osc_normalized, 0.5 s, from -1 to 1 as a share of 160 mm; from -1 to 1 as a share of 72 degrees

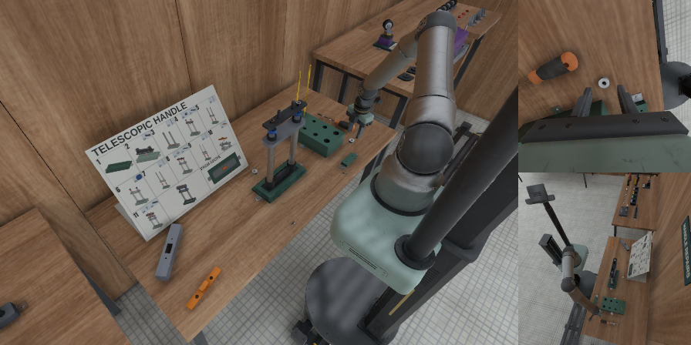R 380 -405 736, 0 0 -100, -97 26 0, 44. Base. Camera -45 653 1633, 46 -49 -74, -72 -69 0

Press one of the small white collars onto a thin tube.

[0.003, -0.002, -0.213, 0.000, 0.000, 0.000, 0.20, 0.000, 0.000, 0.000]
